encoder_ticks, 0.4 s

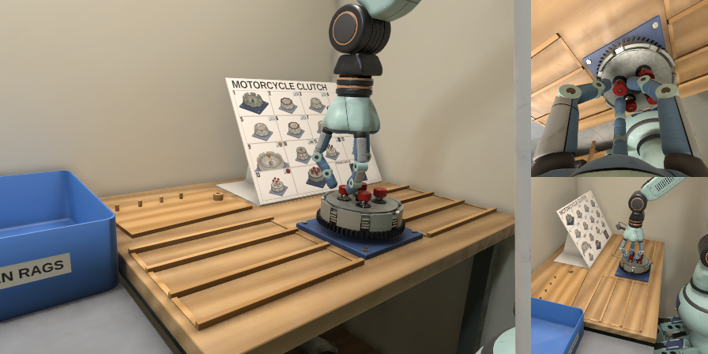R joints -9 -6 130 -3 45 148, 299 47 93, 0 0 -100, -74 -67 0, 28, tips 0 -22 146, 20 9 146, -19 12 146. Torso joints 166. Base. Camera -197 486 258, 85 -47 -24, -48 -88 4
1947,1978,3530,2019,2559,3734,28,0,-22,146,20,9,146,-19,12,146,166,0,0,2048

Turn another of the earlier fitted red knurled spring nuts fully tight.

1952,1959,3513,2028,2602,3721,59,0,-38,146,33,19,146,-33,19,146,166,0,0,2048
